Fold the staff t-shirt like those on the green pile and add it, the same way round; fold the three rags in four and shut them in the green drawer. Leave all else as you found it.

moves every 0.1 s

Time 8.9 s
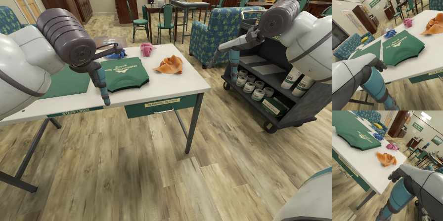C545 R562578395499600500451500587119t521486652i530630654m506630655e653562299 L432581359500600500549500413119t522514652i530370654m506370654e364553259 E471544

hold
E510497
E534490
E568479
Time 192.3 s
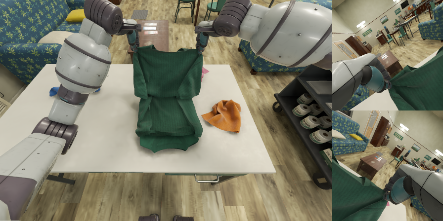C555 R537593409498598520493480598000t521548654i530565656m506560655e633553302 L457593410502598521492521402000t521450654i530432656m506443652e397613301 E500555

R498523526495501500500e483504516 L498524526495499501500
R498524526496501500500e482504516 L498523525496499500500
R498524526496501500500 L498523524496499500500
R498525525495501499500 L497524524495499500500
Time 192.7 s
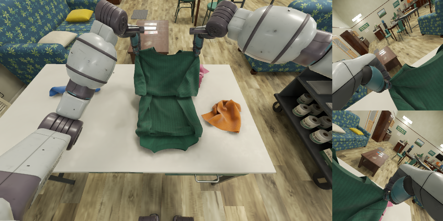C555 R536603420499599513494487599000t521548654i530565656m506560655e625555309 L456603420501599513493513401000t521450654i530432656m506443652e401611305 E500555

R497526525495502499500 L497525524496499501500
R497526525497502500500 L498526524497498501500
R497526524498502500500 L498526523497498500500
R498525523498502500500e480507512 L497525522498498500500
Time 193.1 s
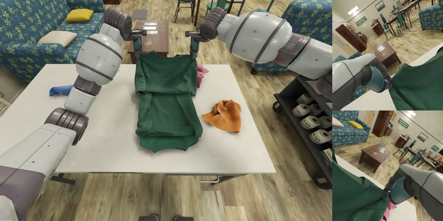C555 R535614431500600506496494600000t521548654i530565656m506560655e616560316 L455614430500600506496506400000t521450654i530432656m506443652e406610308 E500555

R497525523498501500500 L497524522499498500500
R497525523498501499500 L497526522498498500500
R498527523498502499500 L497527522498499500500
R498528523498502500500 L498527521498499500500
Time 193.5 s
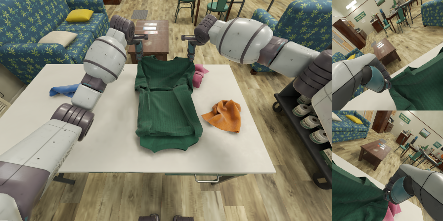C555 R533626441500600502498498600000t521548654i530565655m506560655e606563321 L454626439500600502498502400000t521450654i530432656m506443652e411608312 E500555

R498528522498502500500 L497527520498498500500
R497528521498501500500e473509511 L498528519498499500500
R497528519498500500500e472508511 L498528518498500500500
R498525517498500500500 L498526516498500500500
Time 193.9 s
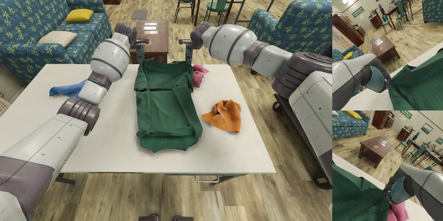C555 R532638449500600497500503600000t521548654i530565655m506560655e593567326 L452638447500600497499497400000t521450654i530432656m506443652e417604316 E500555

R499522515498501500500 L499522514498500500500
R499518511 L499518510
R499512507500500499500 L499511506500499501500
R500506503 L499506502
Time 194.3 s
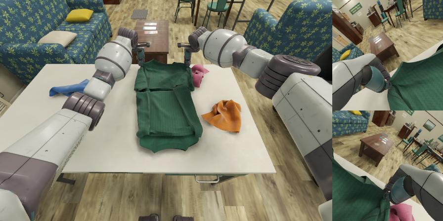C555 R532646454500600495500505600000t521548654i530564655m506560655e584571329 L452646452500600495500495400000t521450654i530432656m506443652e422601319 E500555

L500501501500500500500
R500500500500500500500
hold
R500500500
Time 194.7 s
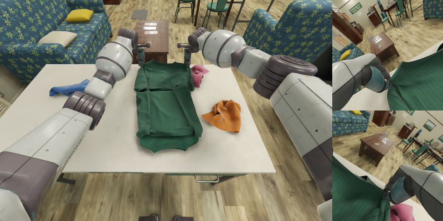C555 R532646454500600495500505600000t521548654i530564655m506560655e583571329 L452646452500600495500495400000t521450654i530432656m506443652e422601319 E500555

hold
hold
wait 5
R500501501 L500501501
R500503503 L500502503
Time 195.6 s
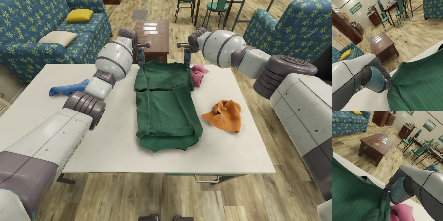C555 R532646455500600495500505600000t521548654i530564655m506560655e583571329 L452646452500600495500495400000t521450654i530432656m506443652e422601319 E500555

R500504503 L500503504
R500504503 L500503504
R500503503 L499504503
R500502503 L500503503
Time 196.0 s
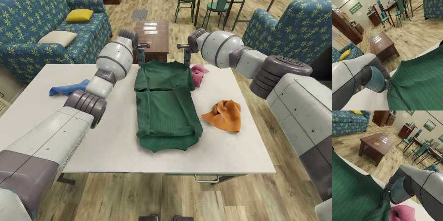C555 R532648456500600495500505600000t521548654i530564655m506560655e581572329 L451648454500600494500494400000t521450654i530432656m506443652e423600320 E500555

hold
R500501500
hold
R500500500
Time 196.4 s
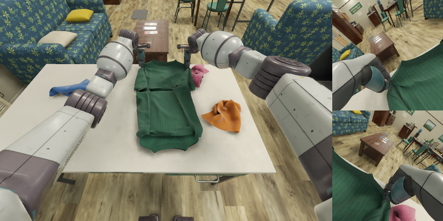C555 R532649456500600495500505600000t521548654i530564655m506560655e580572330 L452648454500600495500495400000t521450654i530432656m506443652e424600321 E500555

hold
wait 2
Rt502515495i499488496m500498498 Lt502484494i500512495m500499500
Rt501503497i500500498m500507499 Lt501497497i500502498m499488502
Rt500491499i500512500m500515500 Lt500510500i500488501m500483503
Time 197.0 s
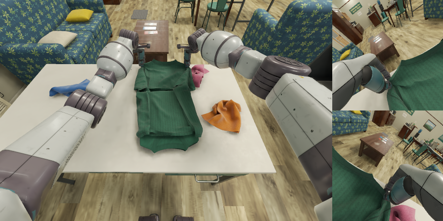C555 R532648456500600495500505600000t521548653i530566655m506563654e580572330 L452648454500600495500495400000t521450653i530431655m505438653e424600321 E500555

Rt500488499i500515499m500513500 Lt500512500i499486500m499480502
Rt501486501i499515500m500514501 Lt500516500i499488499m501487500
Rt500493501i500508500 Lt500509500i500496499m500492500
Ri500502500 Lt500504500
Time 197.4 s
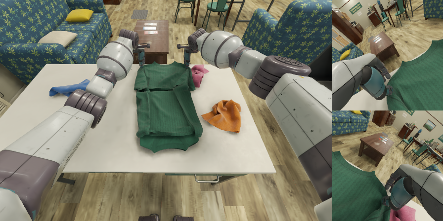C555 R532648456500600495500505600024t521535653i530581655m506579654e580572330 L452648454500600495500495400025t521465653i530419655m506421654e424600321 E500555

Li500501500
Li500501500
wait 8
R500492500 L499492500
R500483500 L499483500
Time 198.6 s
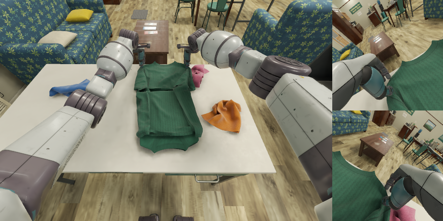C555 R532647456500600495500505600024t521535654i530580655m506580655e581572329 L452647454500600495500495400025t522465653i530420655m505420655e423599320 E500555

R502473500500499500500 L498474499500501500500
R503471498500497500500e513485500 L498471498501504500500
R505473497501492500500e518486498 L496473497501509500500
R505477496501487501500 L495477496501513500500
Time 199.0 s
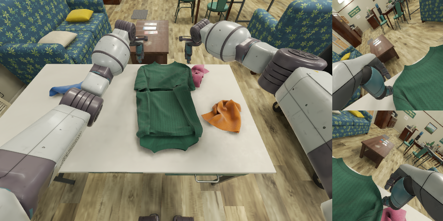C555 R533636456501600496495504600024t521535654i530580655m506580655e586566329 L451636454500600496493496400025t522465653i530420655m505420655e420597321 E500555

R507481493501485501500 L494481494501515499500e483495498
R507482490501484501500 L493482491501515499500e481496497
R509484487501484501500 L492483489501515499500
R509485484500484501500 L491486486501515499500
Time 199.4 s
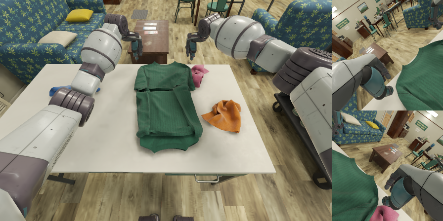C555 R536628452501600498472502596024t521535654i530580655m506580655e596564326 L448628450499600498471498404025t522465653i530420655m505420655e413597320 E500555

R511488482500485501500 L490488485501516499500
R512490481501485501500 L489490484501515500500
R512494481500486501500 L489494484500514499500
R511497482500488501500 L490497484500512499500
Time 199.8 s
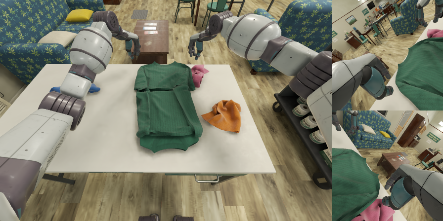C555 R541624444501600500451500587024t521535654i530580655m506580655e606565321 L443624444499600500451500413025t522465653i530420655m505420655e405598316 E500555

R508499485500491501500 L492498488500509499500
R507500489500494501500 L494500491500506500500
R504500495499497500500 L497500496499503500500
R501501499499499500500
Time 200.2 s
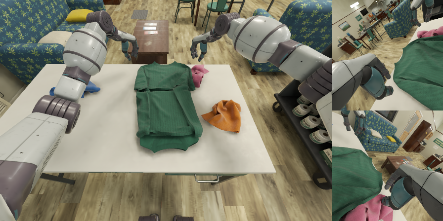C555 R544623439500600500443500582024t521535654i530580655m506580655e612566317 L441623440500600501443500418025t522465653i530420655m505420655e401599314 E500555

hold
R500501500 L500501500500500500500
R500500498i500501500m500501500 L500500498t500501500i500499500m500499500
R501500491501498501500t500499500 L500501492501502499500
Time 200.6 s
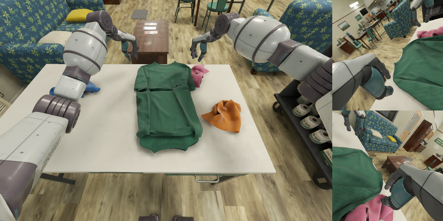C555 R543623439500600500443500582024t521535654i530580655m506580655e611566317 L441623439500600500443500418025t522465653i530420655m505419655e402599314 E500555

R502501483502495502500e518502488 L499503484502504498500
R503502474503492504500e526505480 L499505475503507496500
R503502468504490505500 L500506468504509495500
R503505465505489506500 L500508466505510494500
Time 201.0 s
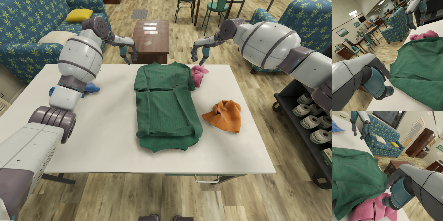C555 R544624429495600505435493575026t521535653i530581655m506581655e621568309 L441625430505600505435507424026t522466653i530419655m505419655e395607306 E500555

R503509465505489506500 L500512466505510494500
R503511467505488506500 L501514467505510494500
R502512468504487506500 L502515468505511494500
R502514469504487507500e517514476 L502517469505512494500
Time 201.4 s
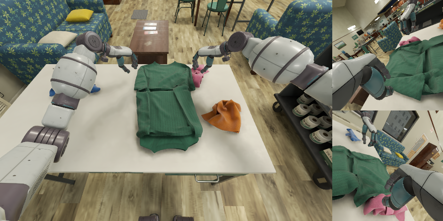C555 R545628415486598511424482562026t521535653i530581655m506581655e632574298 L442630416514598512426519436027t522466653i530419655m505419655e389617292 E500555

R501516471505488507500 L502518470505511494500
R498520473503492504500 L504519472503507496500
R496523475 L506520474500503498500
R492526480500499501500 L508521479
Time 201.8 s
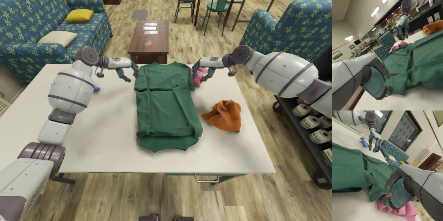C555 R544636404479597514418474552026t521535653i530581655m506581655e637580289 L444637404521597515420526445027t522466653i530419655m505419655e386625281 E500555

R491529485 L508523484
R491528492e496510499 L507524491
R492525498e494508503 L506523498
R494519502 L505519502
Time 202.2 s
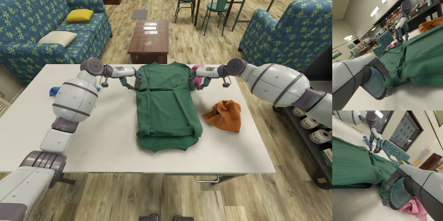C555 R540647400478596514418474551026t521535653i530581655m506581655e636584287 L447647399521597515420526445027t522466653i530419655m505419655e387629275 E500555

R496514503 L503513503
R498505502 L501506502
R499502500
hold
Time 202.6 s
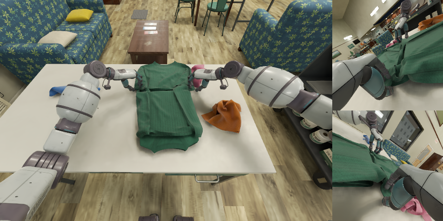C555 R539650401478597514418474551025t521535653i530581655m506581655e634586288 L448651400521597514420526445027t522466653i530419655m505419655e388630275 E500555

hold
Rt501502500i500498500m500498500 Lt500498500i500502500m500502500
R500503500t501505500i500495500m500495500 L500501500t500494500i500505500m500506500
Ri500495500m500495500
Rt500505500i500495500m500495500 L499502500t500495500i500505500m500506500
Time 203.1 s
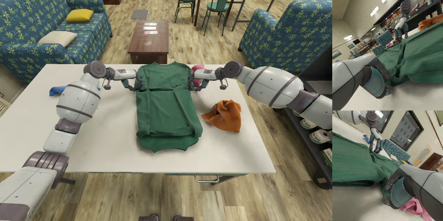C555 R539651401478597514418474551017t521539653i530577655m506577655e634586288 L448651400521597515420526445018t522461653i530423655m505423655e388630275 E500555

R500503501t500504500i500494500m500495500 Lt500495500i500505500m500506500
Rt500504500i500495500m500495500 L499502500t500495500i500505500m500506500
R500503500t500503500i500494500m500494500 Lt500495500i500506500m500506500
R500503500t500503500i500494500m500494500 Lt500495500i500506500m500506500
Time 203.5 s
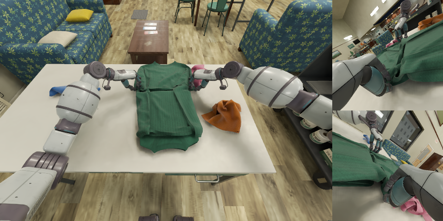C555 R539651401478597514418474551006t522544653i530571655m506571655e634586288 L448652400521597515420526445006t522456653i530428655m505430655e388630275 E500555

R499503500t500503501i500494500m500494500 L499501500t500495500i500506500m500506500
R499503501t500503501i500494500m500494500 L499502499t500495500i500506500m500506500
Rt500504500i500494499m500494499 Lt500494499i500507499m500506499
Rt500505500i500494499m500495500 Lt500493499i500507498
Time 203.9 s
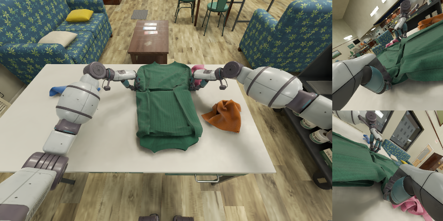C555 R539651401478597514418474551000t522548654i530565655m506564655e634586289 L447652400521597515420526445000t522453654i530433656m505437655e388630275 E500555

R500503500t500506500 Li500505499
Rm500498500 Lt500491497i499508497m501502499
Rt500506498i499495498m500498499 Lt501484495i499512496m501505498
Rt501512496i499490497m500496498 Lt502479493i499516494m501506497
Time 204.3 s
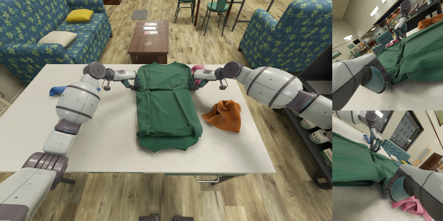C555 R539651401478597514418474551000t521550654i530564655m506561655e634586289 L447652400521597515420526445000t521452654i530434656m506439654e388630275 E500555

Rt502518493i499486495m500494497
Rt502519493i499485494
hold
Rm501497498
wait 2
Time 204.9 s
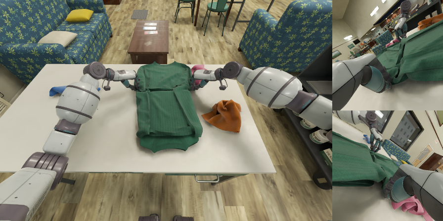C555 R539651401478597514418474551000t521553653i531563655m506558653e634586288 L447652400521597515420526445000t522452654i531434656m506440654e388630275 E500555

R500494501 L500493502
R500486501 L499484503
R500475502 L499473505
R498470503 L499468506
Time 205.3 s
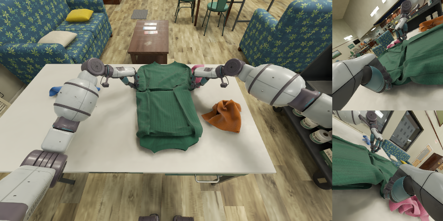C555 R539646401478597514418474551000t521553653i531563655m506558653e635584288 L447646401521597515420526445000t522451654i531434656m506440654e387628277 E500555

R497466505499500499500e502483508 L500465508500501501500
R497467507498499498500e500482510 L500466510499501501500
R496467510e497484512 L501467512498502502500
R495468511499499498500 L502467513498503502500
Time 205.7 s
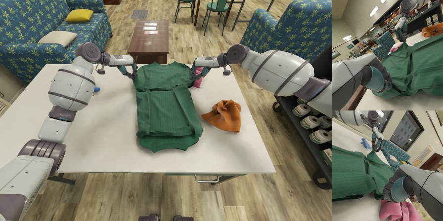C555 R537631404480597513417476551000t521553653i531563655m506558653e635578293 L447631405520597513419524446000t522451654i531434656m506440654e386621285 E500555

R495469514498499498500 L503468515499502502500
R495469516498499498500 L504468516499502502500
R494470518499499498500 L504470516499502502500
R493471519499499498500 L505471517499502502500
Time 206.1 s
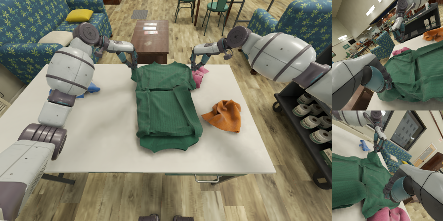C555 R535618410482598510416480550000t521552653i531563655m506558653e630572300 L449617411517598511417521449000t522452654i531434656m506440654e388613296 E500555

R494474518499500498500t500499500i499501499m500507501e487485518 L505475516499502502500
R494478516499500498500e488485516 L505478515
R496483513 L503484511500501501500
R496490509500499499500t501505498i499495498m500501500 L503490507500501501500
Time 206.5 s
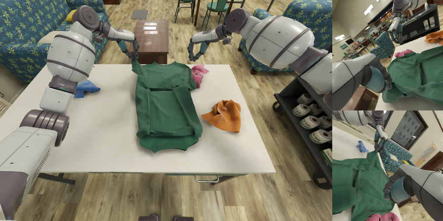C555 R533609417485598508415482550000t521551653i530566655m506564654e625567307 L450608417516598509415518450000t522452654i531434656m506440654e392605305 E500555

R499495505t501503499i499496499m500499500 L502494504
Rt501503499m500499500
Rt501503499
Ri500497499
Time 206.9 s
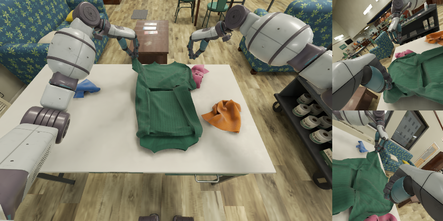C555 R532607418485599508415483549000t521551653i530565655m506564654e624567308 L451607418515598509415518451000t522452654i531434656m506440654e392604306 E500555

hold
Rt501503499
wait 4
Ri500498499
hold
R501501499500501500500t501502499 L502501500499501500500
R503505496499503499500t500496500i500504500m500506500 L509502499499502501500
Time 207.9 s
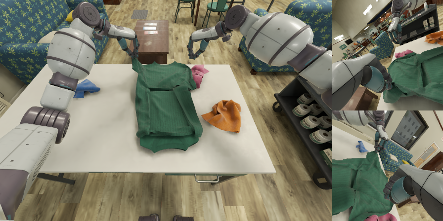C555 R533607418485599509415483550000t521551653i530566655m506564654e624567307 L451607418515598509415518451000t522452654i531434656m506440654e393604306 E500555

R506510493498505498500t500487500i500512501m500511501 L518504497499503503500
R509515491498507496500t501485500i500516500m500516500 L527507496498504505500
R510517489498508496500t501486500m500513500 L533510496497505505500
R509517489497508496500 L535513496497505504500
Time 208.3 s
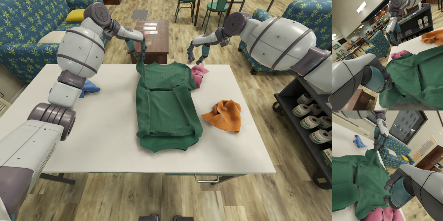C555 R536613414491599507420488558021t521537653i530580655m506578654e628567304 L461610417510599505411511456000t522452654i531434656m506440654e398603310 E500555

R507516489497507496500t500497500i500502500 L533516496498503504500
R506514490498506497500 L531517497499501504500
R505513490498505498500e507498494 L530519497499500503500
R505512490498504498500i500499500 L529521497498500503500
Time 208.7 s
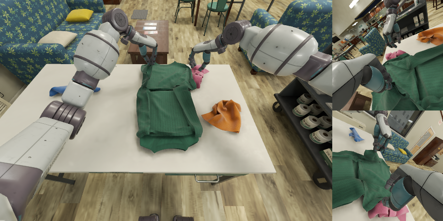C555 R539620410495600504425494566027t521534653i530582655m506581654e631566301 L475617415505600502409505458000t522452654i531434656m506440654e405605312 E500555

R505511491498504497500 L528522497499500503500
R504512492498504497500 L528523497499500502500
R503512492498504498500 L527523498499500502500
R504513491498504499500 L528523497499500503500
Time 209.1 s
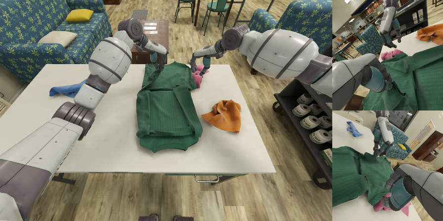C555 R541625406499600501429499570026t521534653i530581655m506581654e633566300 L487627414501600500409501458000t522452654i531434656m506440654e413608313 E500555

R504513491499504499500 L527523497499500504500
R504514491500504500500 L528524497498500504500
R503513492500504500500 L526523498499500503500
R503512493500503500500 L524521498499500503500
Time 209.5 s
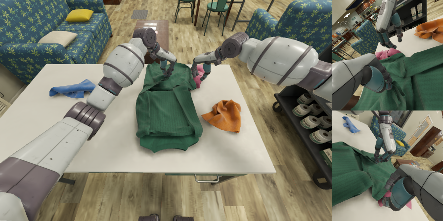C555 R543630402500600500434500575026t521534653i530581655m506581654e635568297 L498637413495600497409495458000t522452654i531434656m506440654e421609314 E500555

R501510495500503500500 L519518499499500503500
R501508496 L514513499
R501505497500501500500 L509509499500500501500
R500502499500501500500
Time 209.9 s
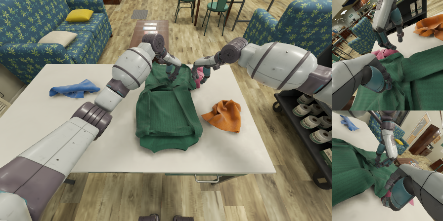C555 R543634400500600500436500577026t521534653i530581655m506581654e636570295 L504644412492600496410491458000t522452654i531434656m506440654e426610314 E500555

R500500500
L500500500
hold
hold
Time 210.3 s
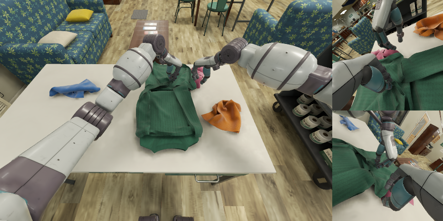C555 R543634400500600500436500577026t521534653i530581655m506581654e636570295 L505644412492600496410491458000t522452654i531434656m506440654e426610314 E500555

hold
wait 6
R498505501500504500500i500499500e499499501 L501501500
R495509502501507500500t500499500m500501500e498501502 L501503500
R494510503501509501500t500504500i500497499m500499500 L501504501
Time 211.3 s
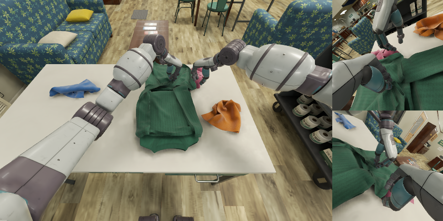C555 R542636401500600500440500580026t521534653i530580655m506582654e635570296 L505644412492600496410491458000t522452654i531434656m506440654e426610314 E500555

R494510503501509501500t500500501i500499500 L501504501
R494509503501509500500t500501500i500499500m499500500 L502502501
R494509502501509500500t501506498i500495499m500498499 L502503500
R497506501t500501500i499500500m500499500
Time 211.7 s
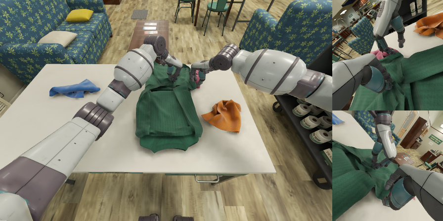C555 R540640402499600501452498588022t521537653i530578654m506581654e633573296 L505646412492600496410491458000t522452654i531434656m506440654e427610314 E500555

R499502500501502500500t500502500i500499500m501500500
Rt500505499i500498499m500499500 L500500500
Rt500499500i500502500m500499500
Rm500499501
